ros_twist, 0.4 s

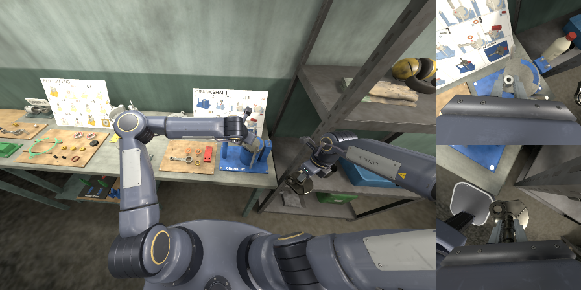R 352 -334 442, 0 0 -100, 54 -84 1, 23. L 519 -98 483, 53 -34 -77, -54 -84 0, 20. Base. Head 4 51. Camera 49 3 997, 63 4 -78, 7 -100 0

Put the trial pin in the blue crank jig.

right_twist: {linear: {x: 0.000, y: 0.000, z: 0.000}, angular: {x: 0.00, y: 0.00, z: 0.00}}
right_gripper: {position: 0.000}
left_twist: {linear: {x: -0.002, y: -0.001, z: -0.022}, angular: {x: 0.00, y: 0.00, z: 0.00}}
left_gripper: {position: 0.000}
cmd_vel: {linear: {x: 0.000, y: 0.000}, angular: {z: 0.000}}
head: {pan: 0.00, tilt: 0.00}
